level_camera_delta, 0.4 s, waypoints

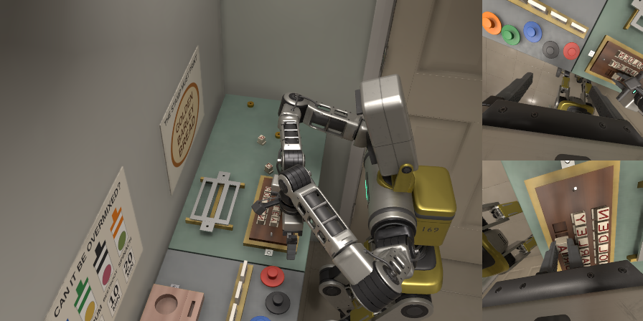R 128 1315 1084, 0 100 0, -98 0 21, 19. L 108 1139 848, 0 100 0, 4 0 100, 110. Base. Camera 1382, -1 71 70, 100 2 0

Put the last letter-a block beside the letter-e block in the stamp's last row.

R500522500500500500481 L500500500 B500500500
